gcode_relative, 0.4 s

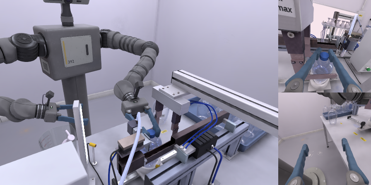R 361 -147 87, 33 89 -31, 94 -35 0, 124. L 750 -107 187, 92 -35 -17, -35 -94 0, 24. Camera 1013 -469 564, -60 66 -45, 72 69 5

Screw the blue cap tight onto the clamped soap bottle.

T1 G91 G1 X0.1 Y0.1 Z0.0
T2 G91 G1 X0.0 Y0.2 Z0.0 A0.0 B0.0 C0.0 S40.3
